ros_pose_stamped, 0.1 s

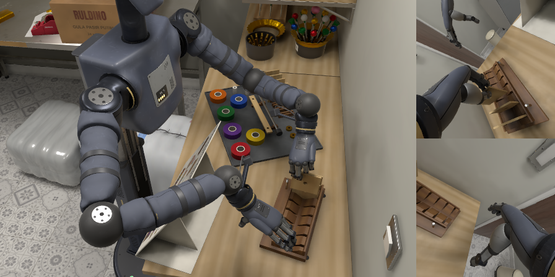R 539 -226 211, 0 0 -100, 100 5 0, 96, tips 15 -23 117, 21 117 118, 4 118 119, -12 118 115, -28 114 95. L 554 43 178, 17 1 -99, -5 100 0, 0, tips 15 -40 125, 24 -55 125, 6 -54 126, -10 -42 56, -22 -42 51. Base. Camera 698 -834 1170, -33 64 -69, 90 43 -4
right_pose: {position: {x: 0.5391, y: -0.2264, z: 0.2114}, orientation: {x: 0.690, y: 0.724, z: -0.001, w: 0.001}}
right_gripper: {position: 0.0960}
right_thumb: {thumb_x: 0.0154, thumb_y: -0.0229, thumb_z: 0.1165}
right_index: {index_x: 0.0211, index_y: 0.1170, index_z: 0.1176}
right_middle: {middle_x: 0.0039, middle_y: 0.1177, middle_z: 0.1189}
right_ring: {ring_x: -0.0123, ring_y: 0.1183, ring_z: 0.1153}
right_little: {little_x: -0.0277, little_y: 0.1136, little_z: 0.0954}
left_pose: {position: {x: 0.5535, y: 0.0428, z: 0.1782}, orientation: {x: -0.025, y: 0.996, z: 0.002, w: 0.083}}
left_gripper: {position: 0.0000}
left_thumb: {thumb_x: 0.0149, thumb_y: -0.0397, thumb_z: 0.1248}
left_index: {index_x: 0.0240, index_y: -0.0549, index_z: 0.1254}
left_middle: {middle_x: 0.0062, middle_y: -0.0543, middle_z: 0.1262}
left_ring: {ring_x: -0.0103, ring_y: -0.0420, ring_z: 0.0563}
left_little: {little_x: -0.0220, little_y: -0.0423, little_z: 0.0510}
base: {forward: 0.0000, left: 0.0000, turn_left: 0.000}

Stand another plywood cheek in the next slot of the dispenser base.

right_pose: {position: {x: 0.5390, y: -0.2261, z: 0.2115}, orientation: {x: 0.690, y: 0.724, z: -0.001, w: 0.001}}
right_thumb: {thumb_x: 0.0154, thumb_y: -0.0230, thumb_z: 0.1164}
right_index: {index_x: 0.0211, index_y: 0.1161, index_z: 0.1176}
right_middle: {middle_x: 0.0039, middle_y: 0.1177, middle_z: 0.1188}
right_little: {little_x: -0.0287, little_y: 0.1146, little_z: 0.0944}
left_pose: {position: {x: 0.5548, y: 0.0397, z: 0.1491}, orientation: {x: -0.023, y: 0.996, z: -0.001, w: 0.085}}
left_thumb: {thumb_x: 0.0169, thumb_y: -0.0562, thumb_z: 0.1190}
left_index: {index_x: 0.0219, index_y: -0.0478, index_z: 0.1234}
left_middle: {middle_x: 0.0055, middle_y: -0.0454, middle_z: 0.1220}
left_ring: {ring_x: -0.0105, ring_y: -0.0422, ring_z: 0.0562}
left_little: {little_x: -0.0216, little_y: -0.0423, little_z: 0.0509}
